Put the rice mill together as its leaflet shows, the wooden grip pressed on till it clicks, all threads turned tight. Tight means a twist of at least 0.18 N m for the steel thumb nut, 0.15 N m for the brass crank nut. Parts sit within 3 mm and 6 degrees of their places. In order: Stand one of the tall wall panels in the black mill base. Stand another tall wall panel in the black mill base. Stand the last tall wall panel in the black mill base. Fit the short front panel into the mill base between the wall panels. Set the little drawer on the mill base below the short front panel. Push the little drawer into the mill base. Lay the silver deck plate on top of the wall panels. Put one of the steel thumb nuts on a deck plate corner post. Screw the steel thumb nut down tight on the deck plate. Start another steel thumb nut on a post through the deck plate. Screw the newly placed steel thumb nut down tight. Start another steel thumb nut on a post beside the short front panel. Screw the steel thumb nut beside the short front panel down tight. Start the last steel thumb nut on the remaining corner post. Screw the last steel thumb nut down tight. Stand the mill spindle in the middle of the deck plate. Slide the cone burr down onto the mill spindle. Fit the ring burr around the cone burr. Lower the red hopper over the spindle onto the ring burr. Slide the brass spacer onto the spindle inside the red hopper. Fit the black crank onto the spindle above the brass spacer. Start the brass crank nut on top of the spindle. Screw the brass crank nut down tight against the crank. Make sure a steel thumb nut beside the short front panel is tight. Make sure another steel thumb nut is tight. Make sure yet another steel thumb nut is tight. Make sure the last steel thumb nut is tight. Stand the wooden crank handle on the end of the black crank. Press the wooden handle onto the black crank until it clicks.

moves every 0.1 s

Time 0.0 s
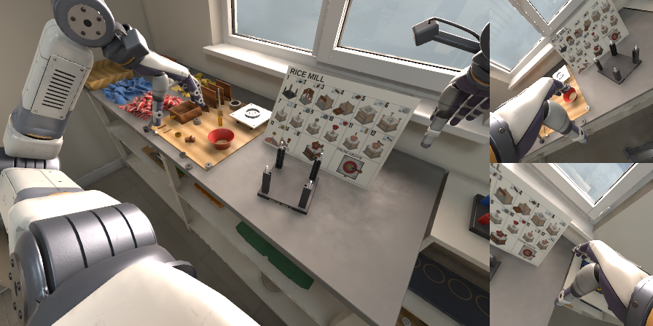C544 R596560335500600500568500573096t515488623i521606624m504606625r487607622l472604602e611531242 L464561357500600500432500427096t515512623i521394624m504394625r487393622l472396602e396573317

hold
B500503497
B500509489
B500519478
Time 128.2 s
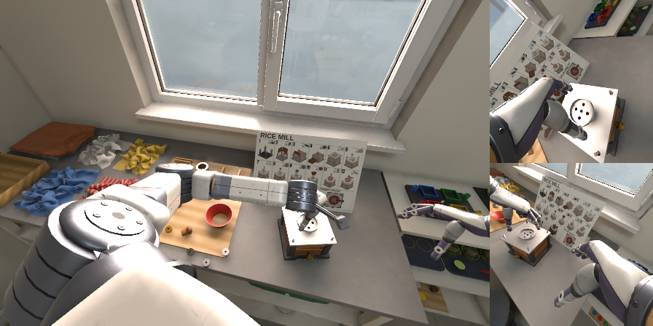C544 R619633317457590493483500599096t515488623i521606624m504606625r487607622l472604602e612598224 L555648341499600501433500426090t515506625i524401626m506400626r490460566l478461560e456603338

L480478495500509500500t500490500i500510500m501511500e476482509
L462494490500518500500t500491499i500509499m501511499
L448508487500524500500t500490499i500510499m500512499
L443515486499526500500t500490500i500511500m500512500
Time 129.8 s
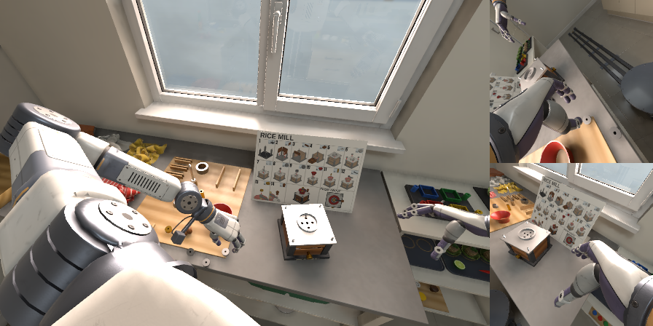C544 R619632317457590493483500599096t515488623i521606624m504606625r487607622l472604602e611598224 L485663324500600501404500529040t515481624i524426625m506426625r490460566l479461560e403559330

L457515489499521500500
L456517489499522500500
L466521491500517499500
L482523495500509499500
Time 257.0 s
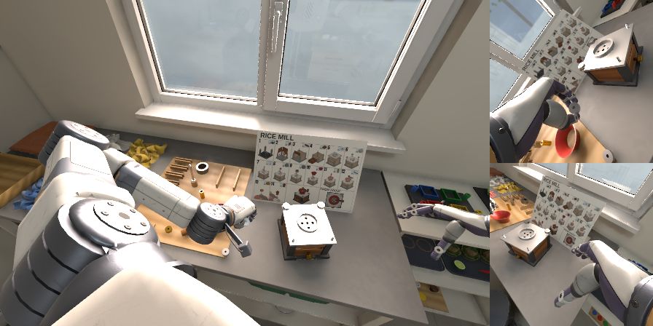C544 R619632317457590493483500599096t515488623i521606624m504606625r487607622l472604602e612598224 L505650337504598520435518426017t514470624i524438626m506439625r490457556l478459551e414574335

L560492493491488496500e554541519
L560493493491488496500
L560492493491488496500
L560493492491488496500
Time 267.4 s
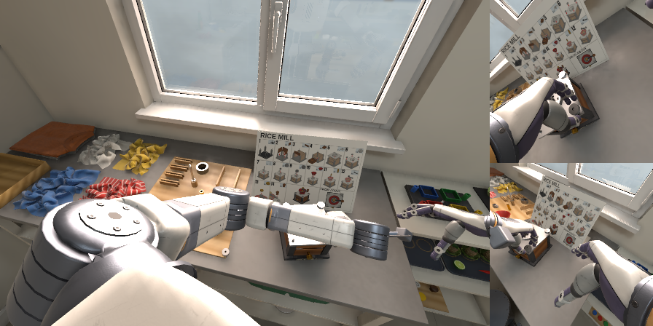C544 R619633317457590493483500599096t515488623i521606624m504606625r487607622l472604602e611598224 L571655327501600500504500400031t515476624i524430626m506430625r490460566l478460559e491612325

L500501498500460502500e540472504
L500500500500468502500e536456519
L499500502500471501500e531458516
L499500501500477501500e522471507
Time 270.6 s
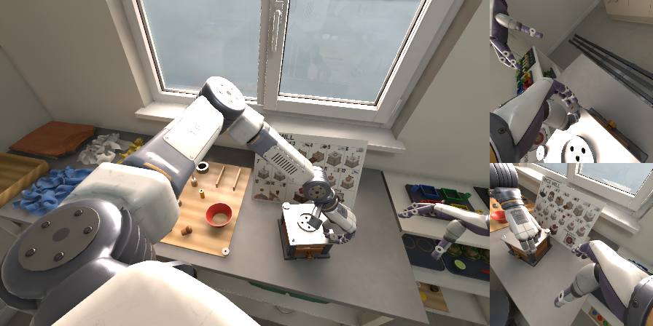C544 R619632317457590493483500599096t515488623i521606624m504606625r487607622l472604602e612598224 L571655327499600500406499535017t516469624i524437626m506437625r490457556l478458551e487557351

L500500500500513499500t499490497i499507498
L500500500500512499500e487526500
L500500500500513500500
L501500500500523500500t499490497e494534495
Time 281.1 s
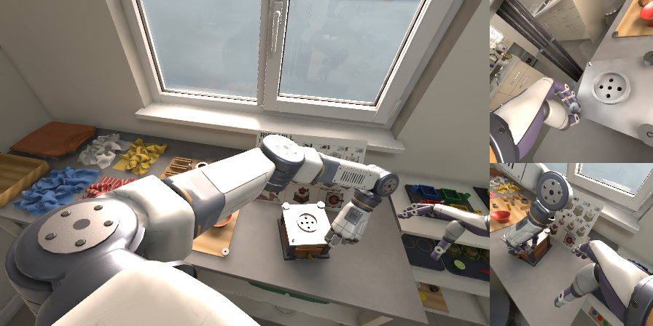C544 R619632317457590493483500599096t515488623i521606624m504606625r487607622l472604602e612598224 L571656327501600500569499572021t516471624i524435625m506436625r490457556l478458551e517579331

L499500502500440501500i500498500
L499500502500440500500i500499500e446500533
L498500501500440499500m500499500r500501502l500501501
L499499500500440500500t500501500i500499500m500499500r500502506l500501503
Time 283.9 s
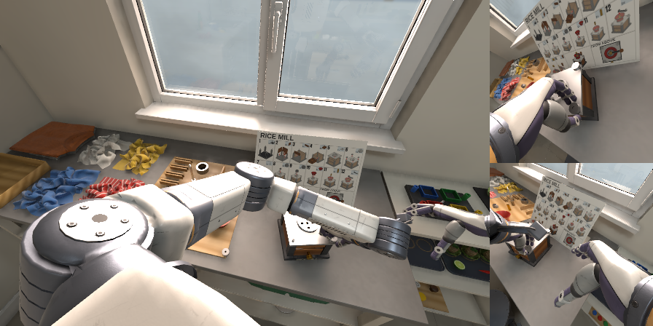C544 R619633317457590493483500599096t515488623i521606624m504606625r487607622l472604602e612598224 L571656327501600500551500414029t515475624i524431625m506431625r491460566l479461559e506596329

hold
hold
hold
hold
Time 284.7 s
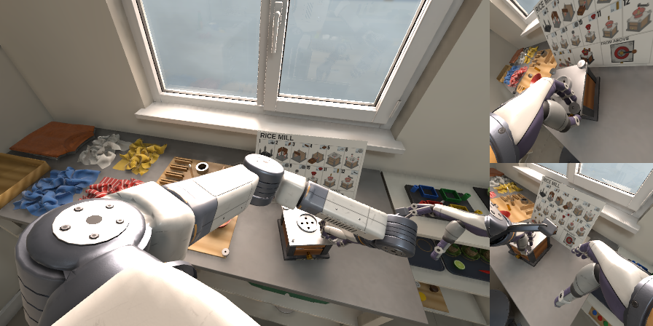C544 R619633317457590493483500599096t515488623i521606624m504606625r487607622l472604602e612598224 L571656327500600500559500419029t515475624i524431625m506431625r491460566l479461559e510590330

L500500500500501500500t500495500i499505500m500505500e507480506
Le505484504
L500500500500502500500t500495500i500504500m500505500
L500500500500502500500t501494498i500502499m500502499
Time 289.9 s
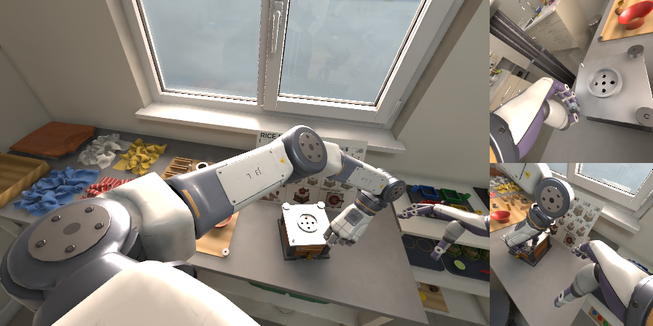C544 R619632317457590493483500599096t515488623i521606624m504606625r487607622l472604602e612598224 L571656327500600500581500559017t515469624i524437625m506437625r490457556l478459551e526569325

L499499500500488500500t500502500i500498500m500498500
L499500500500468500500t500504500i500496500m500496500
L499500501500450500500i500496500
L499500501500441500500
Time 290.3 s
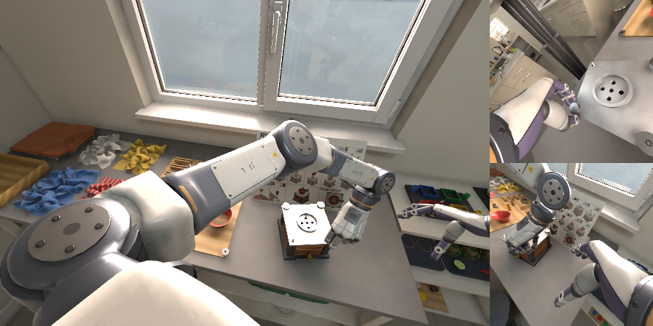C544 R619633317457590493483500599096t515488623i521606624m504606625r487607622l472604602e612598224 L571656327500600501556500583025t515473624i524433625m506433625r490457556l478459551e520569331

L499500501500439499500t500501500i500501500m500498500
L499499501500439499500t500501500i500501500r500501502l500501501
L500499500499439499500t500502500i500499500r500500504l500501504
L500499500499439499500r500501504l500501503e453480526
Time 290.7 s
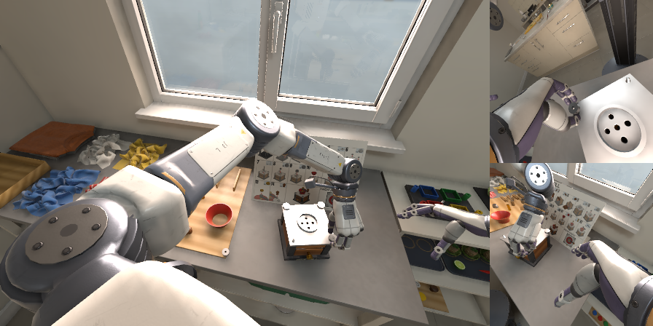C544 R619632317457590493483500599096t515488623i521606624m504606625r487607622l472604602e612598224 L571656327499600501481499598027t515474624i524433625m506431625r490458558l478459553e503565344

L500500500500438499500l501501505
L499499500500439499500i499499500r500503504l501501504
L499499499500449499500r500502504l501501504
L499499499499466499500r500501504l500500502
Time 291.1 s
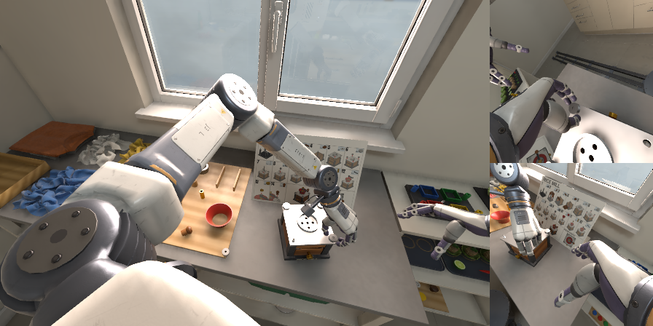C544 R619632317457590493483500599096t515488623i521606624m504606625r487607622l472604602e612598224 L571656327500600500417500556029t514475624i524431625m506431625r490460563l479461558e493553349

L500500500500483500500l500500501
L500500501500491500500r500500502l500500501
L500500501500493500500
L500500500500493500500
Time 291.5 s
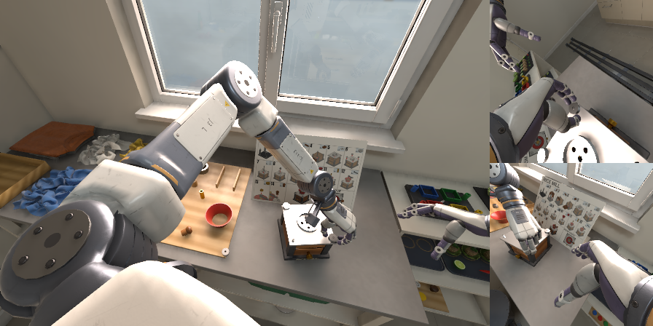C544 R619632317457590493483500599096t515488623i521606624m504606625r487607622l472604602e612598224 L571655327500600500408500540029t514475624i523431625m506431625r490460566l478461560e495548348

L500500499500493500500
L500500499500493500500
L501500499500493499500
L501499499500493499500
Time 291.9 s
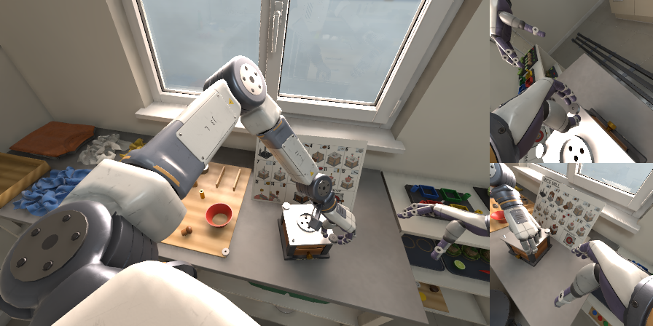C544 R619632317457590493483500599096t515488623i521606624m504606625r487607622l472604602e612598224 L571655327500600500405500531029t514475624i523431625m506431625r490460566l478461560e497545347

L500500500500492500500e506494497
L499500502501492501500e504497498
L499501501501492501500
L499500500500492501500
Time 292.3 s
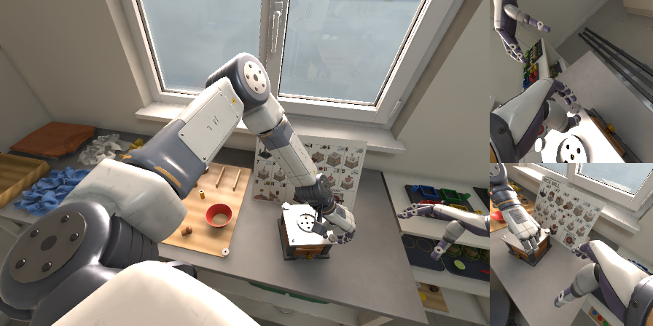C544 R619632317457590493483500599096t515488623i521606624m504606625r487607622l472604602e612598224 L571656327500600500402500521029t514475624i523431625m506431625r490460566l478461560e498544346

L499500500500492500500
L500500500500493500500
L500500500500484500500
L501500500500466500500
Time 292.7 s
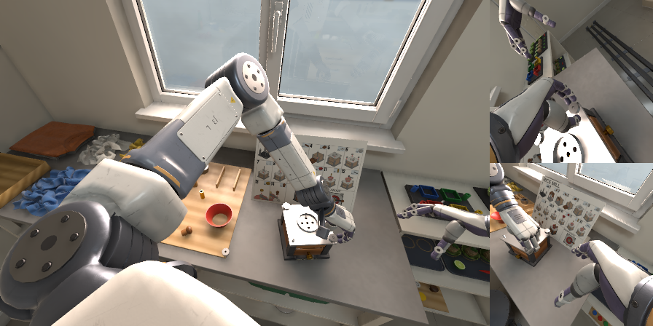C544 R619632317457590493483500599096t515488623i521606624m504606625r487607622l472604602e612598224 L571656327500600500400500508029t514475624i523431625m506431625r490460566l478461560e498544346

L500500499500459500500e493518505
L499500499500472500500
hold
L500500501500498500500
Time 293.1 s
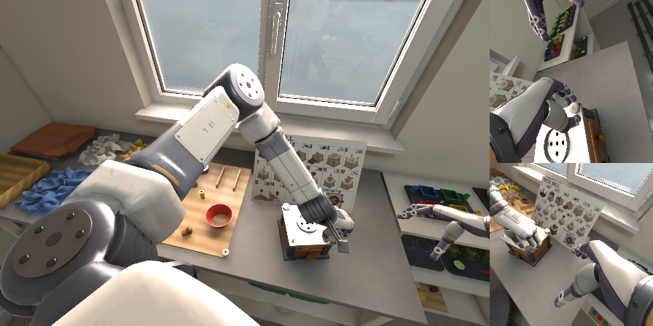C544 R619633317457590493483500599096t515488623i521606624m504606625r487607622l472604602e612598224 L571656327500600500404500471029t514475624i523431625m506431625r490460566l478461560e496549348

hold
hold
hold
hold
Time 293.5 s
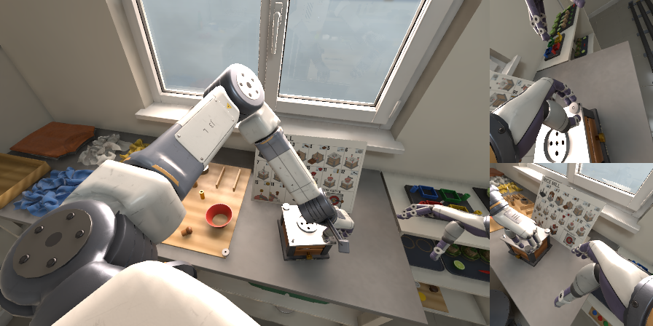C544 R619633317457590493483500599096t515488623i521606624m504606625r487607622l472604602e612598224 L571656327500600500404500471029t514475624i523431625m506431625r490460566l478461560e496549348

L500501500500501500500t501496500i500503500m500504500
L500501500500502500500e495504502
L500501500500503500500i500503500m500504500e495504502
L500500500500506500500t500497500i500503500m500503500e497500501
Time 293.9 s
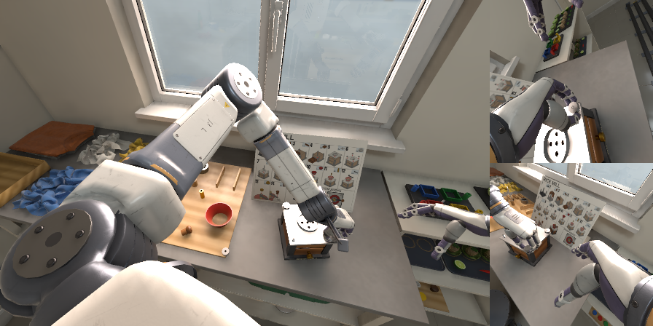C544 R619632317457590493483500599096t515488623i521606624m504606625r487607622l472604602e612597224 L571655327500600500404500473022t515472624i523434625m506435625r490460566l478461560e495549348

L501499500500523500500t500500501i500501500m500499500
L500500500500541500500t501485495i499506498m500507497r500499499l501500499
L500499501500544500500t503469487i498514495m499515493r500500497l501500497
L500499501500537499500t504463482i498518494m499518492
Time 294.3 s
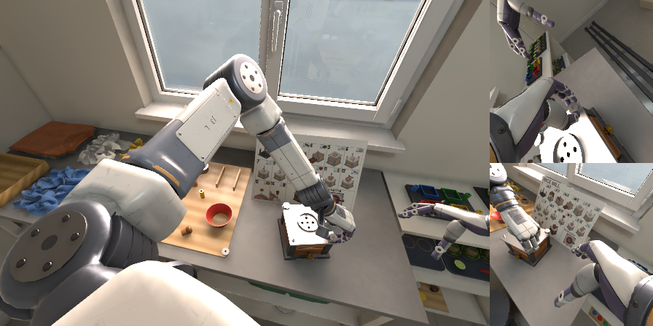C544 R619632317457590493483500599096t515488623i521606624m504606625r487607622l472604602e612597224 L571656327500600500402500519016t516468623i523435625m505437624r490460564l479461558e497544347

L501499500500530499500i498519493m499517492r500500497l501500497e509497496
L501499500500528500500i497519493m500517492r500500497l501500497e506503498
L501499499500535500500t501469486i497517494m501515494r500500497
L502499498500546500500t499474489i498514495m501512495r500500497l500500498e504522500
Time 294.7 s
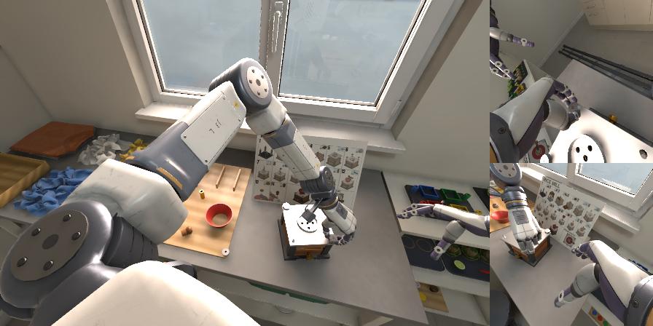C544 R619632317457590493483500599096t515488623i521606624m504606625r487607622l472604602e612598224 L571656327500600500415500552015t518467623i524436625m505438624r490460561l479461555e500546346

Re501499500 L502499498499555500500t498478492i498511497m500510496r500499497l500500498e504537500
Re501500500 L501499498500559501500t498483494i498507498m500508497l500500498e508547496
L501499499500560501500t497487496i498505499m500505498r500499498l500499498e518548488
L501500499500560500500t497492498i499503499m501503499r500499498
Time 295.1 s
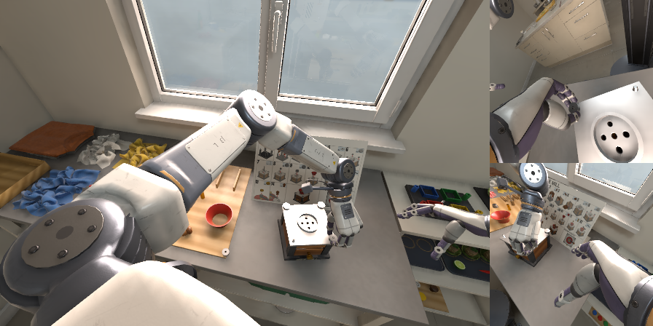C544 R619632317457590493483500599096t515488623i521606624m504606625r487607622l472604602e612597223 L571656327500600500483500599017t516469624i524436625m506438625r490459558l479460552e503561344

L501500499500560500500t497494498i499503499m501503499e540529471
L501500499500560500500r499499499l500499499
L500500499500560501500t498490497i499505498m500505498r499499499e540518464
L500500499500560501500t499485496i499508498m500507497l500499499
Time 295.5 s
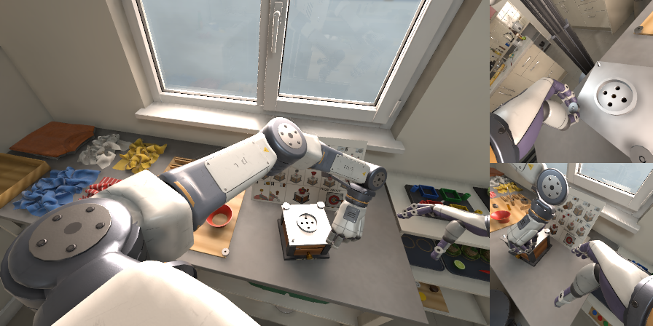C544 R619633317457590493483500599096t515488623i521606624m504606625r487607622l472604602e612598224 L571656327501600500559500581018t515469624i524436625m506437625r490458556l478459551e518570333

L500500499500546501500t500483494i499509497m500509496r500499499
L500499499501525501500t500480493i498509497m500510496
Lt499481493m500509496
L499499500500501500500r500499500
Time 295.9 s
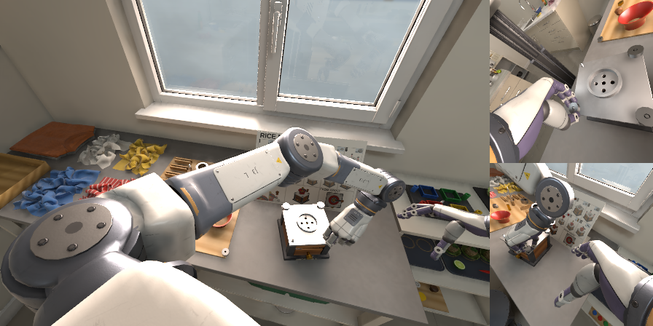C544 R619633317457590493483500599096t515488623i521606624m504606625r487607622l472604602e612597224 L571656327500600500581500559016t516469624i523436625m506438625r490457556l478459551e524571326

Lt499482494
hold
Lt499487496i499506498m500506498
L499500500500499500500t500496499i500502500m500502500
L498500501500494500500t500501500i500499500m500499500
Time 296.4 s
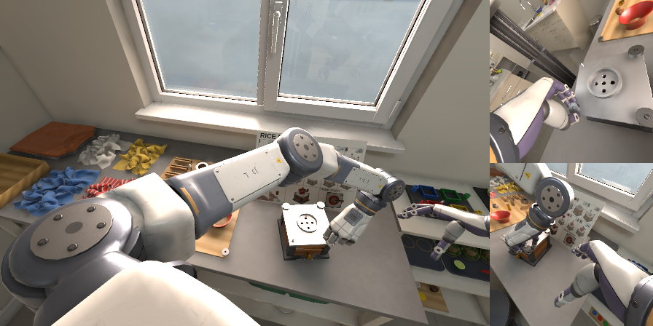C544 R619633317457590493483500599096t515488623i521606624m504606625r487607622l472604602e612597224 L571656327500600500580500560018t516470624i524436625m505437625r490457556l478459551e524571326

L498500501500476500500t500503500i500497500m500497500
L498500501500458500500t500503500i500496500m500496500
L498500501500446499500
L499500500500443499500i499500500
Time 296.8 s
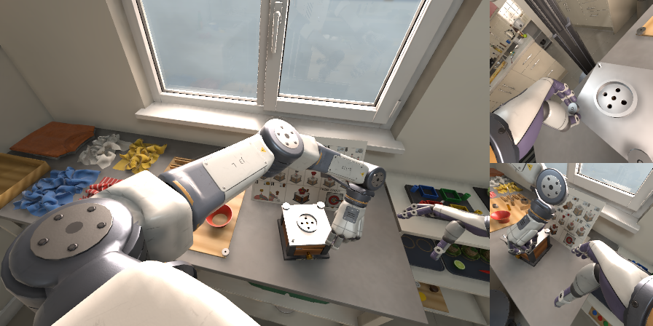C544 R619633317457590493483500599096t515488623i521606624m504606625r487607622l472604602e612597224 L570656327500600501539499592025t516473624i524432625m505433625r490457556l478459551e516571333

L499499500500442499500t500501500i500501500m500498500r500501501l500501501
L500499499499442500500t499502500i500499500r500500503l501503503
L501498498499442499500r500500503e452485528
L501499498499447499500i500499500r500500503l501501502
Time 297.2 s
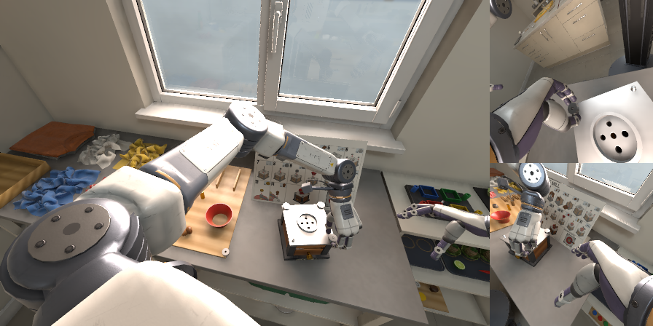C544 R619633317457590493483500599096t515488623i521606624m504606625r487607622l472604602e612597224 L571656327499600501475499597027t515474624i523432625m505432625r490457558l479461553e499568345

L500499499499465499500t500501500m501499500r500503504l500499504
Li500499500r500502504
Lr500500503l500500503
Lr500500502l500500502
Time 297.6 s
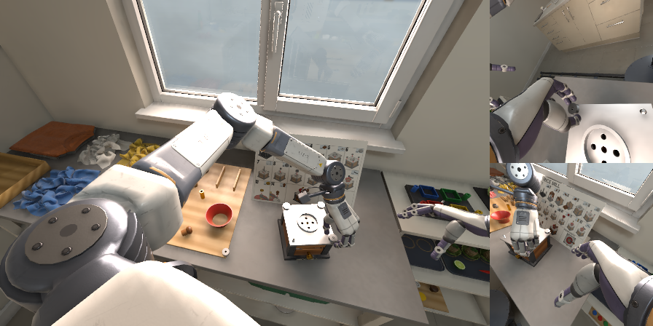C544 R619632317457590493483500599096t515488623i521606624m504606625r487607622l472604602e612597224 L570656327500600500447500585029t515475624i523431625m506431625r490459563l478461557e492564349

Lr500500502l500500502
hold
Lt500496500i500504500m500505500r500501502l501500501
hold
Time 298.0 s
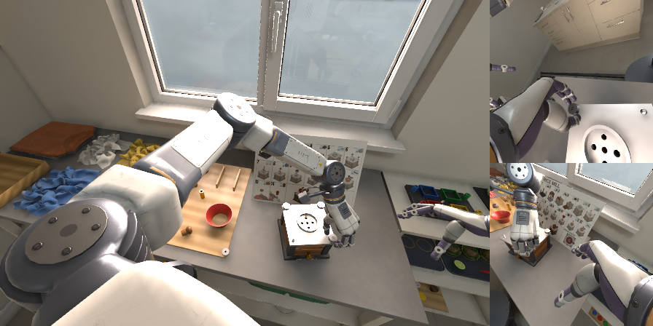C544 R619632317457590493483500599096t515488623i521606624m504606625r487607622l472604602e612597224 L571656327500600500447500585025t515473624i523433625m506433625r490460565l479461559e492564349

L500500500500501500500m500505500
L500500500500502500500t500497500i500504500m499500500
L500500500500503500500t500497501
Lt500501500i500504500
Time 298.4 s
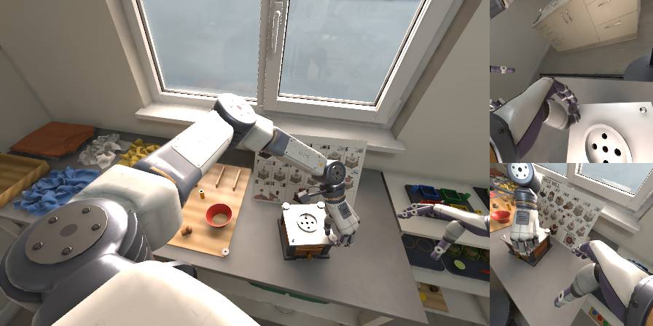C544 R619632317457590493483500599096t515488623i521606624m504606625r487607622l472604602e612597224 L570656327500600500450500586020t516471625i523437625m506434625r490460566l479461559e493564349

L500500500500505500500t500492497i500503499m500506498
L500500500500516500500t502478492i499509497m500512496r500500497l500500498
L501500501501528500500t502474490i498510496m500514495
L501500501500534500500t502471488i498512495m500515493r500500497l501500497
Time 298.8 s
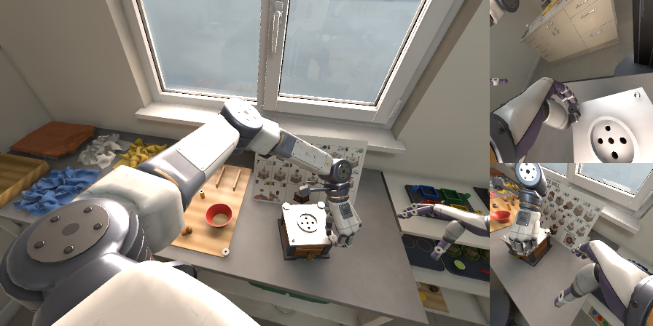C544 R619632317457590493483500599096t515488623i521606624m504606625r487607622l472604602e612597224 L571656327500600500472500596015t518468623i523438625m506437625r490460563l479461557e496566347

L501500500500533500500i498513495r500500497
L500500500500522500500t499468485i498516494m500516492r500500497l501500498
Lt499465482i497518493m499517492r500500497l500500498
Lt498463480i497519492m499518491r500500497l500500498
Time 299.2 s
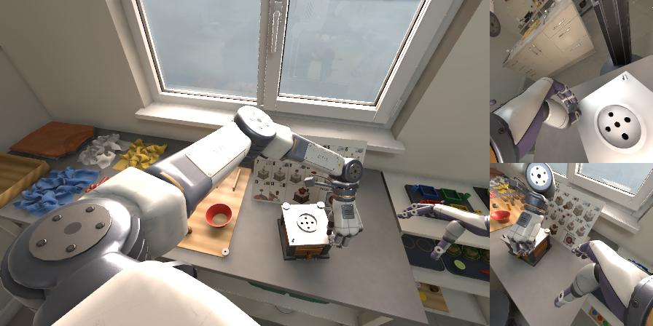C544 R619632317457590493483500599096t515488623i521606624m504606625r487607622l472604602e612597224 L570656327501600500496500600014t521467623i523438625m505438624r491460560l479461555e503569343

Lt497465482m500517492l500500498
Lt496467484i498518493m501516492r500499498l500499498
L500500500500508501500t496469485m500516493l500499498
L500500500500520501500t495470486i499516494m500514493r499499498
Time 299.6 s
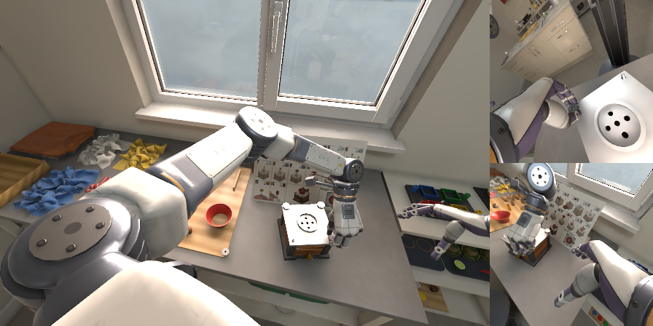C544 R619632317457590493483500599096t515488623i521606624m504606625r487607622l472604602e612597224 L571656327500600500502500600014t520467623i522438625m505438624r491460558l479460552e504569342

L500500500500522500500t494472488i499515495m500513494r499499499l500499499
L500500500500514500500t493474488i499514495
Lt492475489i498513496m500512495r500498499l500499499
Lt492477490i498511496m501511495
